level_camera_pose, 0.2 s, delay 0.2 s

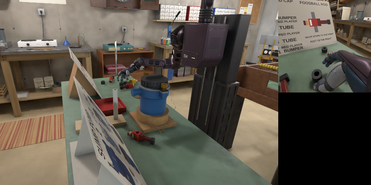R -113 410 1262, -23 76 -60, -93 0 36, 53, tips 13 6 105, 20 72 105, 5 72 106, -8 34 56, -18 33 50. Base. Camera 1245, 1 37 93, 100 -3 0
R472602566477576440407500536053t500500500i500500500m500500500r500500500l500500500 B500500500

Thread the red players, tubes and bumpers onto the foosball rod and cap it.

R470607562i500501500l500499500
